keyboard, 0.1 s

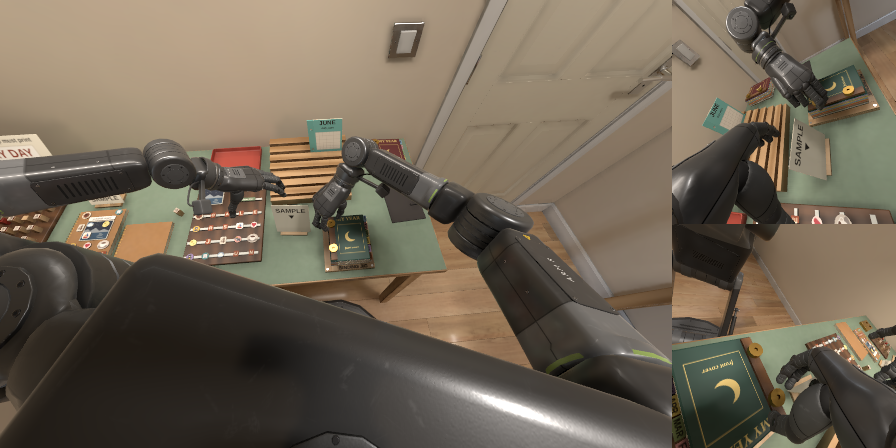R -11 585 321, 0 100 1, -77 1 -64, 36, tips 15 22 124, 24 72 125, 6 72 125, -10 40 65, -22 39 59. L -205 507 329, 0 100 0, -87 0 -50, 96, tips 15 23 117, 21 -117 118, 4 -118 119, -13 -118 115, -28 -115 94. Base. Head 17 62. Camera 669, 0 88 47, 100 0 0

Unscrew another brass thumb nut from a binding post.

R> r2 e9
